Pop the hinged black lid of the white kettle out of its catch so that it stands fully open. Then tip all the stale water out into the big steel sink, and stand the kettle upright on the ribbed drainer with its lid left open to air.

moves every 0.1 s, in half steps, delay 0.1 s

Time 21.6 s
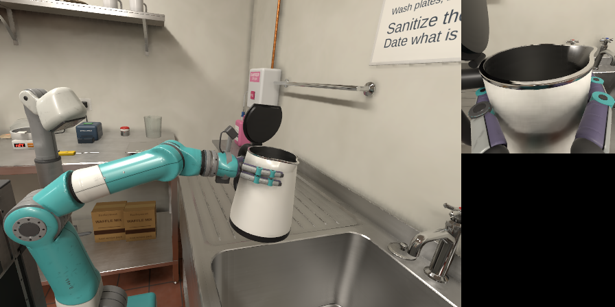C518 R524550380595513528528500404106t500433620i510565621m490567620e411569349

R531500457503500496500
R534502451
R539504442510502500500
R547508436520502502500
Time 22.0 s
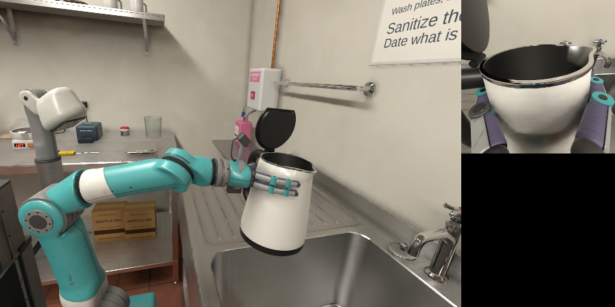C518 R531551371595511528528500404106t500433620i510565621m490567620e415568354

R550508432530502502500t500528507m500472507
R550510428536504503500
R551512426538504503500
R553514427538502503500
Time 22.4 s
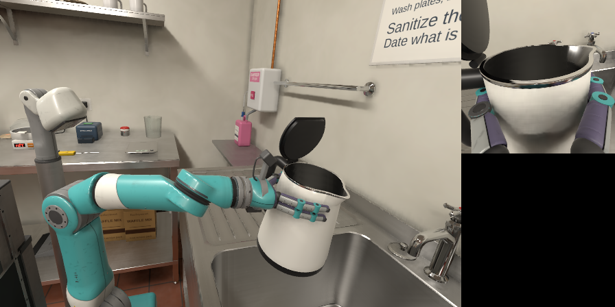C518 R541554356596508528526518405106t500433620i510565621m490567620e425567355

R547514436535502500500
R536512450533502498500
R517504473534500494500
R503500493538498491500m500470508
